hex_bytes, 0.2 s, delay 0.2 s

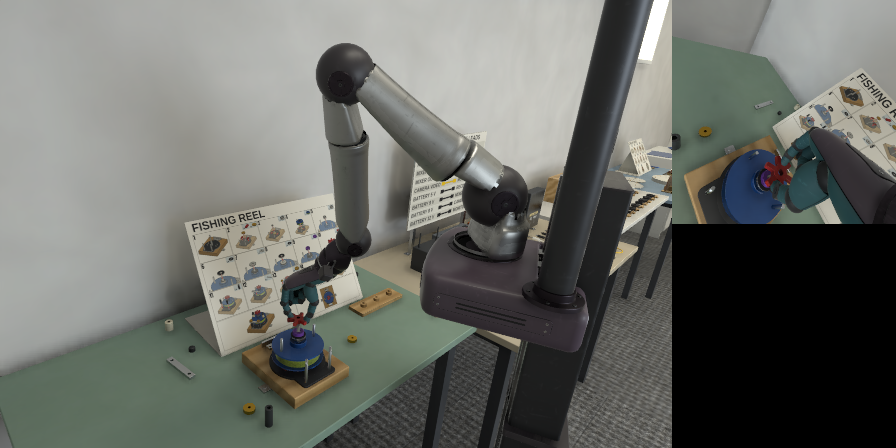R -54 574 902, 0 100 0, -96 0 28, 13, tips 15 28 124, 15 66 125, 7 45 63, -10 43 55, -22 42 51. Base. Camera 732, 2 35 94, 100 -6 0

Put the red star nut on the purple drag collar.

7FA7FD81E800800800FE8800800800800800800800800800800800800800800800800800800
